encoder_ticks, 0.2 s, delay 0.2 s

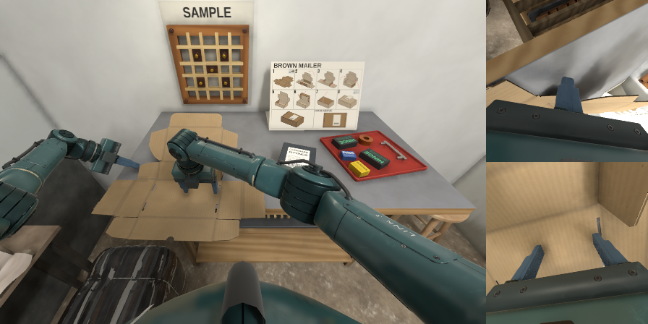R joints 68 -18 -77 46 53 -86 64, 512 138 869, 16 -1 -99, -4 -100 1, 86. L joints 64 37 -47 22 103 -77 30, 624 399 873, 33 -60 -73, 76 -29 58, 0. Torso joints 415. Base. Head 0 42. Camera 113 0 1349, 74 0 -67, 0 -100 0
2825,1843,1176,2570,2649,1074,2778,86,2773,2469,1509,2293,3215,1176,2394,0,415,0,0,2048,2048,2527

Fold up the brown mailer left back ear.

2807,1828,1169,2528,2638,1104,2763,86,2765,2464,1511,2301,3214,1175,2405,0,414,0,0,2048,2048,2527
